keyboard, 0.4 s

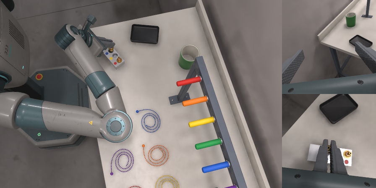R -130 964 525, 44 82 36, 64 0 -77, 6. L -88 767 911, 74 45 -50, -60 9 -79, 128. Camera 1051, 0 95 30, 100 0 0

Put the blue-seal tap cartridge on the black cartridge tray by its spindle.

R> d69 r20 w40 e1 x6
